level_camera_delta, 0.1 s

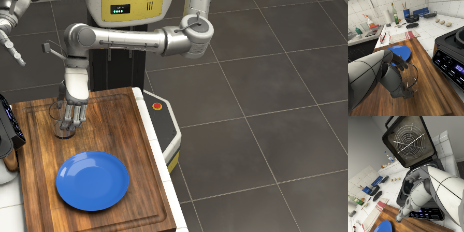R -379 1037 1045, 44 34 -83, -89 3 -46, 104, tips 9 -10 133, 25 112 135, 7 113 135, -11 113 131. L -218 1189 1019, -34 93 -15, -40 0 92, 69, tips 12 -8 134, 25 -92 135, 7 -94 135, -12 -89 132. Camera 1288, 7 75 66, 100 -9 0

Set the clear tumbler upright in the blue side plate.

R500500501500500500500 L503479496500500500486t500485500i499507500m500506500r501502500
